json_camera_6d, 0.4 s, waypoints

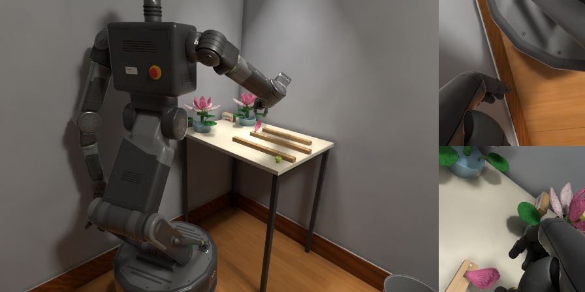R 229 -182 1499, -7 94 33, -70 -28 66, 26, tips 14 18 124, 15 75 126, 6 43 74, -10 40 66, -21 39 59. L -589 390 1263, -36 89 -28, -22 -38 -90, 96, tips 15 12 123, 21 -106 124, 4 -106 125, -13 -107 122, -28 -104 102. Base. Camera 1256, 3 -93 -36
{"right": {"position": [0.229, -0.182, 1.499], "rotation": [-0.713, 0.184, -0.676, -0.698, -0.280, 0.659], "gripper": 0.026, "thumb": [0.014, 0.018, 0.124], "index": [0.015, 0.075, 0.126], "middle": [0.006, 0.043, 0.074], "ring": [-0.010, 0.040, 0.066], "little": [-0.021, 0.039, 0.059]}, "left": {"position": [-0.589, 0.390, 1.263], "rotation": [0.907, 0.259, -0.332, -0.222, -0.377, -0.899], "gripper": 0.096, "thumb": [0.015, 0.012, 0.123], "index": [0.021, -0.106, 0.124], "middle": [0.004, -0.106, 0.125], "ring": [-0.013, -0.107, 0.122], "little": [-0.028, -0.104, 0.102]}, "base": [0.000, 0.000, 0.000]}

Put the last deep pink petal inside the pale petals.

{"right": {"position": [0.227, -0.138, 1.515], "rotation": [-0.722, 0.173, -0.670, -0.688, -0.283, 0.668], "gripper": 0.026, "thumb": [0.015, 0.018, 0.124], "index": [0.015, 0.075, 0.126], "middle": [0.006, 0.043, 0.074], "ring": [-0.010, 0.040, 0.066], "little": [-0.021, 0.039, 0.060]}, "left": {"position": [-0.589, 0.390, 1.263], "rotation": [0.907, 0.259, -0.332, -0.222, -0.376, -0.900], "gripper": 0.096, "thumb": [0.015, 0.012, 0.123], "index": [0.021, -0.106, 0.124], "middle": [0.004, -0.106, 0.125], "ring": [-0.013, -0.107, 0.122], "little": [-0.028, -0.104, 0.102]}, "base": [0.000, 0.000, 0.000]}
